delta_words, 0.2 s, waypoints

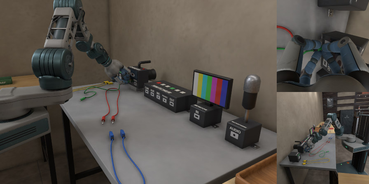R -73 334 1245, 58 71 41, 82 -50 -29, 8, tips 0 -19 154, 10 0 150, 0 9 150, -16 0 154. Base. Camera 391, 0 31 95, 100 0 0

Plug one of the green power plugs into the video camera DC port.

R right 7 away 2 tipaway 0 close 8t501516491i486500491m500487491r519493488 B500500500
